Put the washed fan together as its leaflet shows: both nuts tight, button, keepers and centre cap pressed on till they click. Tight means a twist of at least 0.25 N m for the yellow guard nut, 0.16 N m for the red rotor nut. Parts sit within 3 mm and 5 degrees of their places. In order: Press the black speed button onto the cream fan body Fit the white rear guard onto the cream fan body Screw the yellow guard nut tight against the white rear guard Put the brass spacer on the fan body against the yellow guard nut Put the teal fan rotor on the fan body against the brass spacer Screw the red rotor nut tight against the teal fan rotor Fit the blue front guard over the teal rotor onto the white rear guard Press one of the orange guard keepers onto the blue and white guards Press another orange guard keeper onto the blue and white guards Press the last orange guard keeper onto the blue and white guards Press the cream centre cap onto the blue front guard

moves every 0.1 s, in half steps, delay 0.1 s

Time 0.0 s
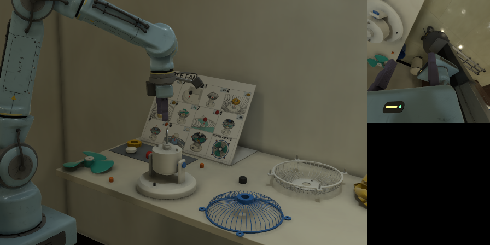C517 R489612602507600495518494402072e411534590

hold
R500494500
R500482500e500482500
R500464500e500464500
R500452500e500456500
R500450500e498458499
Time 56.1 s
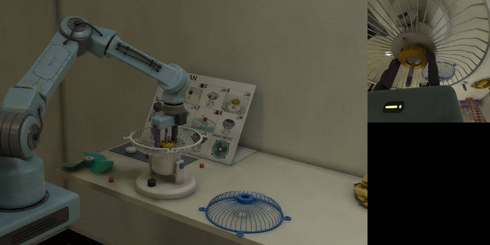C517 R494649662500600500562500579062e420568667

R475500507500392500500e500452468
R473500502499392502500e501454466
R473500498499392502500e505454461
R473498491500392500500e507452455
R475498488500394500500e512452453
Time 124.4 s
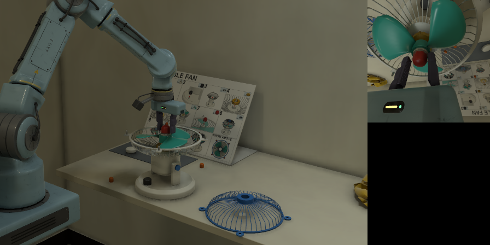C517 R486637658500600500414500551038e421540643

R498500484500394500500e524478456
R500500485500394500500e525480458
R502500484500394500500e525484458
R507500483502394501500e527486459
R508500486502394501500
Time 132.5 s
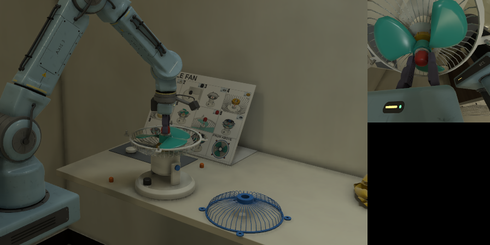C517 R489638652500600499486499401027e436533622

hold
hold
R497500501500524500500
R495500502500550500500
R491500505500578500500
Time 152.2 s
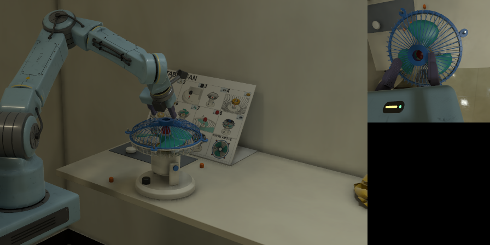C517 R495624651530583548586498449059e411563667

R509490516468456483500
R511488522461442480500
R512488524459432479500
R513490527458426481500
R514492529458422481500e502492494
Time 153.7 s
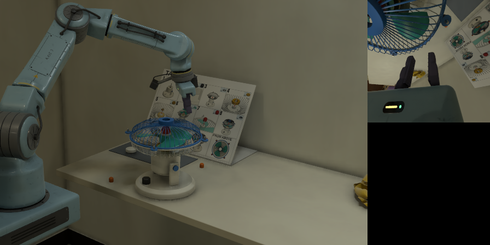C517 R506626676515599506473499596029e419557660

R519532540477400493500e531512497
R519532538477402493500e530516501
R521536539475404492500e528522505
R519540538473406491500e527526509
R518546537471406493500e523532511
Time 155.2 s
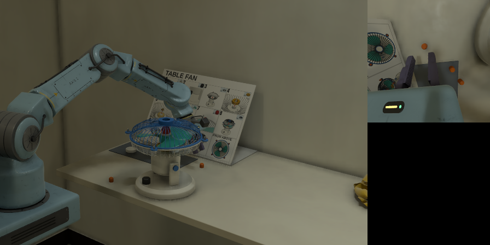C517 R516672698536591478444501417029e437588670

R500508500
hold
hold
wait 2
R503504499
R505512498
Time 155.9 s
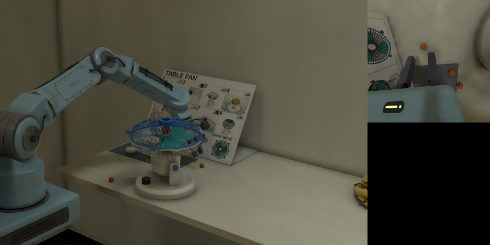C517 R516674698536591477447499415029e437591670

R510524496
R513532494
R516532493
R513528494499500497500
R509520495
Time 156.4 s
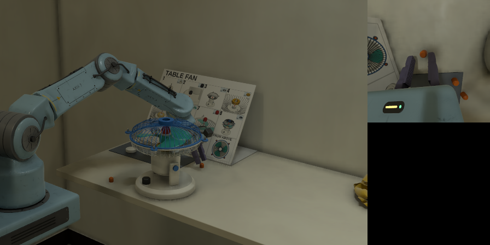C517 R519681697536590477447499415029e440595670

R504512500500500500490
R504506501
R503504503
R501500503
hold
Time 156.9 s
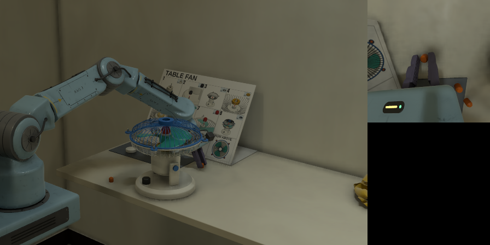C517 R520683697536590477447499415019e442599670

hold
R500500500500500500481
hold
hold
hold
hold
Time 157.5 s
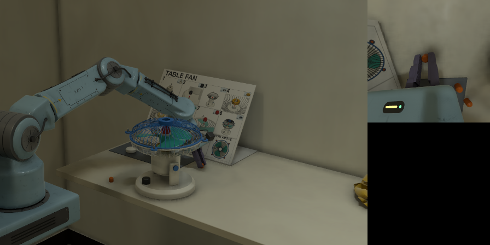C517 R520683697536590477447499415014e442599670

hold
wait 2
R499492502
R497484503
R497472501e488484502
R500464496
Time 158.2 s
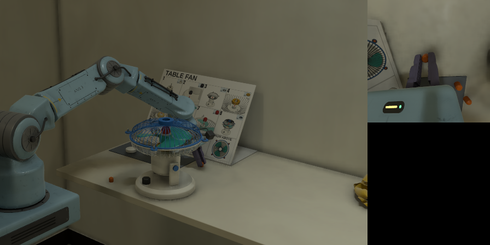C517 R520681697536590477447499415013e441597670

R504454489
R509450482
R510454480
R509464484
R504474489
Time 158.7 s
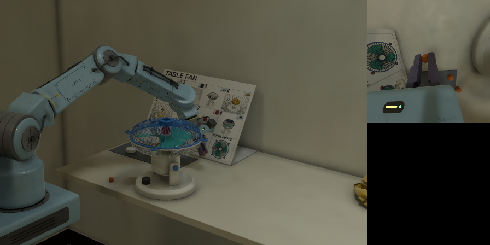C517 R521670694536590477447499415013e440589668

R502484494500498500500
R501492498
hold
hold
hold
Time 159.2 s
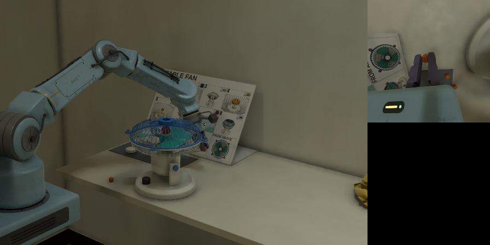C517 R522666692536590477448499415013e440585667

R501492496
R506482491
R509466484
R511452477500498500500
R513432467
R514422458500496500500e495442474
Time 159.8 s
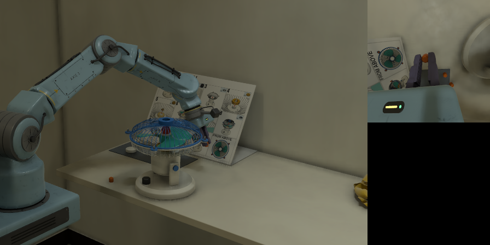C517 R524659689537590477448500414013e440579665

R513418447500494500500
R507422438500490500500
R501430427498488499500
R492442422497486501500
R486454417499484502500
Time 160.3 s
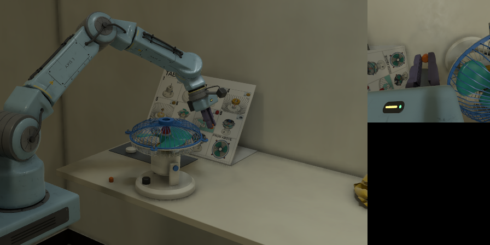C517 R526639674538590480454500411013e438561654

R483462413500484500500
R481474424500484500500
R478482435499486502500e483454457
R481490445499488502500
R484494459500492500500
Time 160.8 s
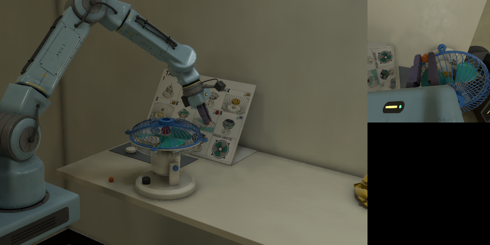C517 R521630652540590486468499405013e433543640

R490498472500494500500
R491498484
hold
R498500499
hold
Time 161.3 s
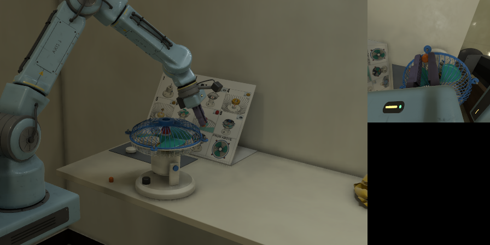C517 R518629646541591488473499404013e431538634

hold
hold
R503508499
R505516498
R510524497500498500500
R510528497
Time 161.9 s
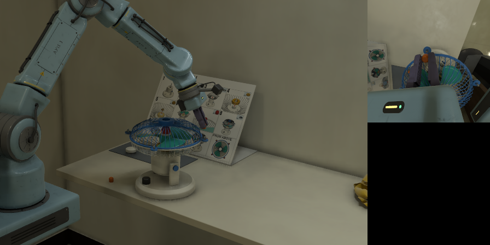C517 R519631646541591488473499404013e432539635

R506526496
R503520499
R500516500
R500516500
R500516500
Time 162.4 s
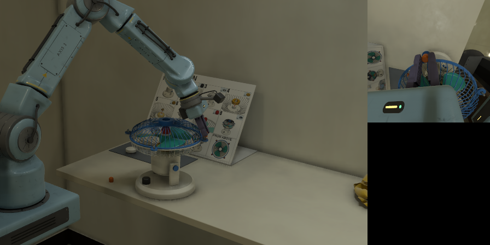C517 R520637645541591488474499404013e436542636

R500516500
R501512498
R501510498
R501510498
hold
hold
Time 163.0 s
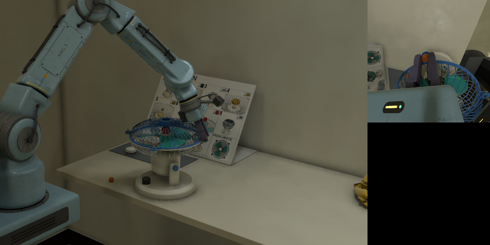C517 R520639645541590488474500404013e437543637

R501506498
R501502498
R501500498
R501498498
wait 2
R500498496500500500515
R500500494500500500512
hold
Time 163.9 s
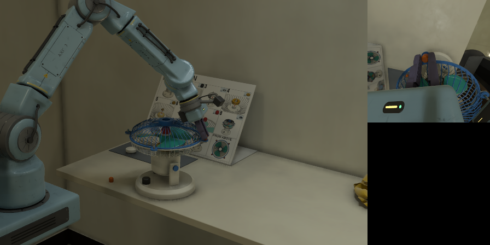C517 R520639645541591488474499404017e437543637

hold
hold
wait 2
R497490501
R493478501
R487466501499500497500
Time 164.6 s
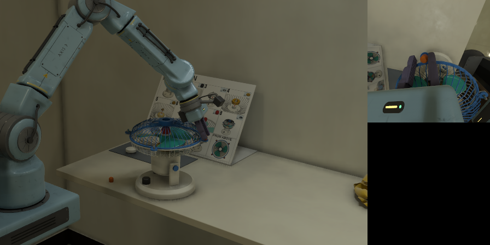C517 R519639645540591488474499404026e436542636

R476458501
R455452506499498497500e442468494
R436448509500498496503
R415452513499496493500
R403462511499492493500
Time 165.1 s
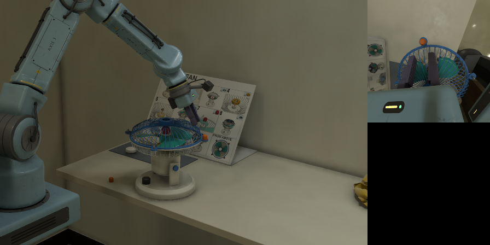C517 R510627646543589488475499403026e424535634

R393478514499490493500
R389492514498488495500
R393508515497486497500
R395520514500484496500
R395534516500482496500
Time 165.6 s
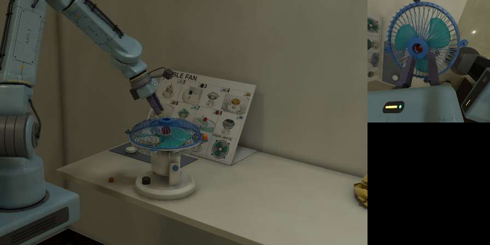C517 R482622649549587492485499401029e400526628

R397544515499480497500
R406558514499482497500
R414568515500482496500
R426578518500484496500
R435588517500484496500
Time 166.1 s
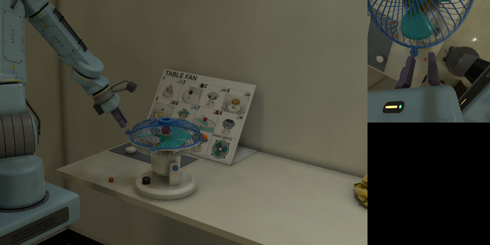C517 R456636654553585501502500400029e380530633

R448596518501486498500
R457600517501490498500
R470594516501494496500
R479586515501494496500
R486570514
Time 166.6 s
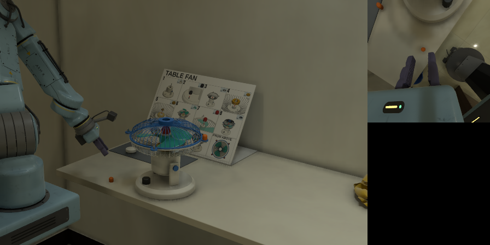C517 R443660659556582507513499401029e366552655

R494552510500498500500
R497536507
R498524506
R499510502
hold
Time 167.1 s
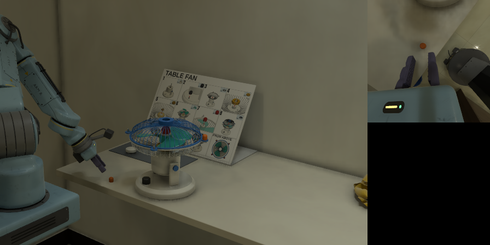C517 R441674661557582508515499401029e363567665

hold
hold
hold
R504506501
R509512504
R517522507
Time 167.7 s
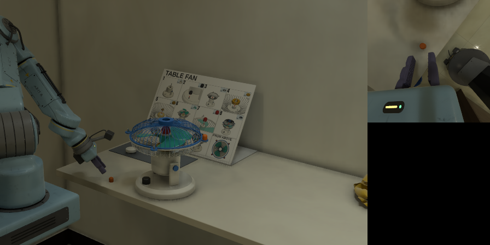C517 R441675662557582508515499401029e363568666

R520530508
R521530506
R519526506
R514518503
R507512503501500498491
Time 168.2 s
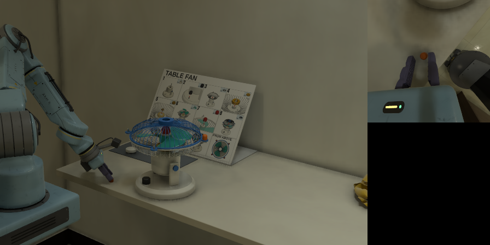C517 R446682663557582508515499401029e368575671

R502506505
R500502506
hold
hold
R498500499500500500480
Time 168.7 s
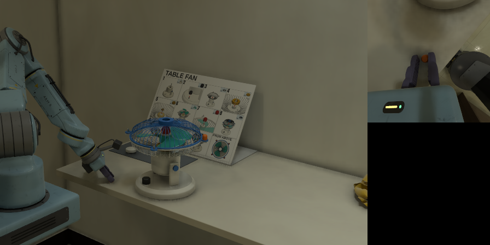C517 R447683664558581508515499401020e368578672

hold
R500500500
hold
hold
hold
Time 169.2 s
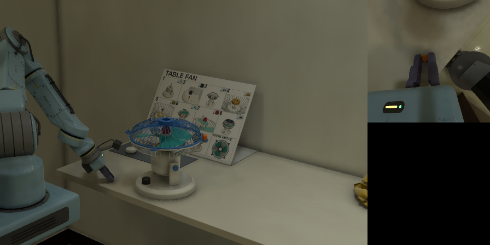C517 R447683664558581508515499401014e368578672

R498490499
R494482500
R486474497
R479468494500502500500
R472458489500506500500
